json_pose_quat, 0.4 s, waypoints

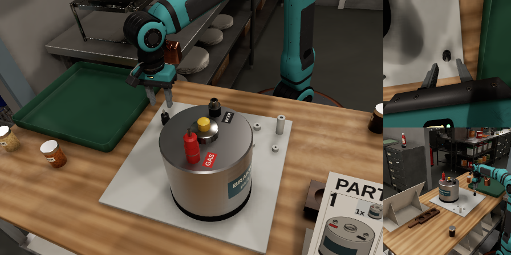R 638 -219 100, 0 0 -100, 28 -96 0, 43. Base. Camera 1112 295 652, -54 -47 -70, -57 82 -11
{"arm": {"position": [0.638, -0.219, 0.100], "rotation": [0.001, -0.990, -0.140, 0.000], "gripper": 0.043}, "base": [0.000, 0.000, 0.000]}

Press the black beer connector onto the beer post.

{"arm": {"position": [0.637, -0.220, 0.095], "rotation": [-0.002, -0.990, -0.138, -0.001]}}
